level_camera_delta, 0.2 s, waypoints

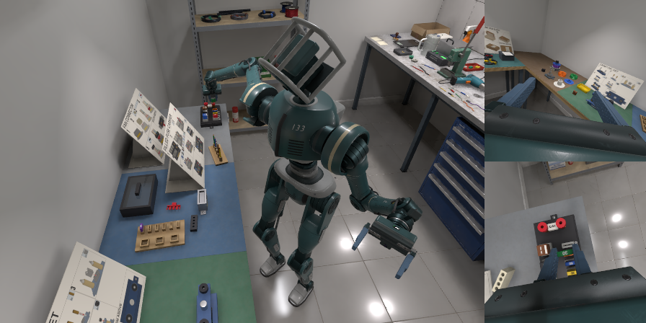R -219 894 1657, -5 90 44, 99 -1 13, 28. L 333 719 420, -68 7 -73, -73 -5 68, 110. Base. Camera 1029, -3 65 76, 100 4 0

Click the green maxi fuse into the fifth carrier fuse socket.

R501531513502501501491 L500500500 B500500500
